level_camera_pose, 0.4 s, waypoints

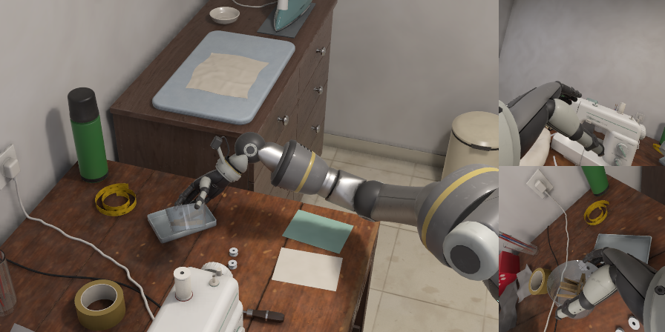R -142 1063 1227, -45 35 -82, -59 58 56, 81, tips 19 -10 103, 19 89 101, 2 85 104, -12 78 101, -26 93 82. L 158 879 619, -57 33 75, 80 41 44, 81, tips 13 10 103, 18 -89 104, 3 -89 105, -11 -90 102, -24 -88 86. Camera 1970, 0 61 79, 100 0 0
R464766557455535418441558556081t500500500i500500500m500500500r500500500l500500500 L539720405443533575580541544081t500500500i500500500m500500500r500500500l500500500

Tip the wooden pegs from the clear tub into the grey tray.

R460771565446524419457575550070t498514503i500494501m501493500r501493500l500501500
